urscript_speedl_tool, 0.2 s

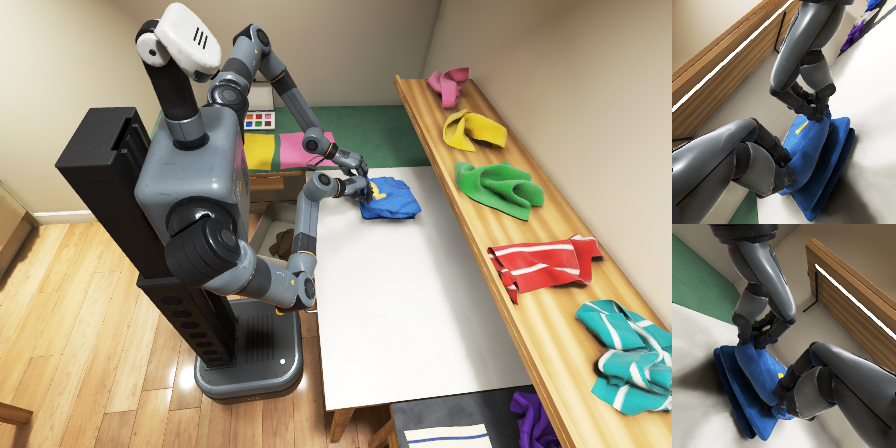R 138 824 808, 47 88 7, 71 -42 57, 0, tips 13 44 122, 24 49 124, 6 54 126, -13 47 121. L 127 827 910, 46 88 6, -84 41 35, 1, tips 18 -40 123, 24 -58 126, 6 -57 126, -13 -48 121. Base. Camera 1721, 4 77 64, 100 -5 0

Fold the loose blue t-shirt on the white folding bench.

speedl(in_tool([-0.043, 0.066, -0.066, 0.02, 0.01, 0.00]), a=5) # right
rq_move(255) # right
set_thumb([0.000, 0.000, 0.000]) # right
set_index([0.000, 0.000, 0.000]) # right
set_middle([0.000, 0.000, 0.000]) # right
set_ring([0.000, 0.000, 0.000]) # right
speedl(in_tool([-0.017, -0.055, -0.061, 0.00, 0.00, 0.00]), a=5) # left
rq_move(255) # left
set_thumb([0.000, 0.000, 0.000]) # left
set_index([0.000, 0.000, 0.000]) # left
set_middle([0.000, 0.000, 0.000]) # left
set_ring([0.000, 0.000, 0.000]) # left
set_base([0.000, 0.000, 0.00])
